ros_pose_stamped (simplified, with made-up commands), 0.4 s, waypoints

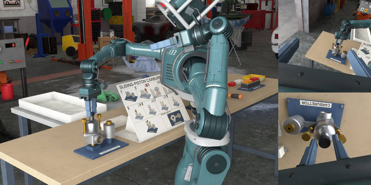R 471 -49 182, 0 1 -100, 45 90 1, 35. L 188 294 512, 84 -46 -29, -49 -87 -6, 110. Base. Camera 308 1535 659, -3 -97 -24, -100 4 -2
right_pose: {position: {x: 0.4714, y: -0.0494, z: 0.1822}, orientation: {x: -0.229, y: -0.973, z: -0.003, w: 0.001}}
right_gripper: {position: 0.0345}
left_pose: {position: {x: 0.1879, y: 0.2943, z: 0.5119}, orientation: {x: 0.772, y: -0.224, z: 0.582, w: 0.127}}
left_gripper: {position: 0.1100}
base: {forward: 0.0000, left: 0.0000, turn_left: 0.000}

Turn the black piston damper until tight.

right_pose: {position: {x: 0.4714, y: -0.0493, z: 0.1821}, orientation: {x: -0.228, y: -0.974, z: -0.003, w: 0.001}}
right_gripper: {position: 0.0195}
left_pose: {position: {x: 0.1879, y: 0.2944, z: 0.5118}, orientation: {x: 0.772, y: -0.224, z: 0.582, w: 0.127}}
base: {forward: 0.0000, left: 0.0001, turn_left: 0.000}
